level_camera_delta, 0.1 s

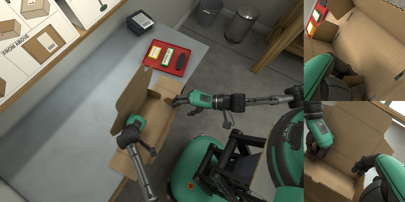R 164 706 302, -48 88 1, -83 -45 33, 72, tips 15 4 124, 24 90 125, 7 90 125, -10 40 66, -21 39 59. L -43 790 232, -29 96 4, -49 -11 -86, 0, tips 24 -42 124, 22 -55 126, 5 -42 119, -10 -44 56, -21 -42 50. Base. Camera 814, 4 90 43, 100 -5 0

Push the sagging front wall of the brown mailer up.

R494513499509499511504t500499500i500501500m500501500r500500499l500500500 L499515499497499497500t497467482i498518492m500504498r500500500l500500501 B500500500
